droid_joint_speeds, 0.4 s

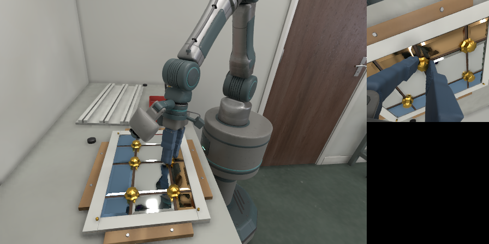R joints -44 19 116 4 33 76, 392 363 35, 12 16 -98, 56 80 20, 22. Torso joints 44. Base. Camera 440 808 405, -17 -86 -48, -99 15 8

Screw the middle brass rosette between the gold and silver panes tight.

[-0.14, 0.05, -0.08, -0.62, 0.19, 2.50, 1.00, 0.000, 0.000, 0.000, 0.000]
